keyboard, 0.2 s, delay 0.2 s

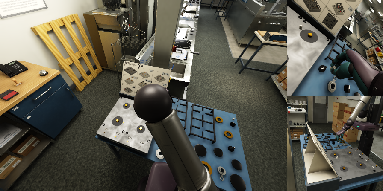R 160 759 372, 0 100 0, 33 0 94, 2, tips 15 38 124, 24 54 125, 6 55 126, -10 43 56, -22 42 51. Base. Camera 886, 0 75 66, 100 0 0

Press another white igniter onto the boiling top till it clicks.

> a46 f1 w3 x2
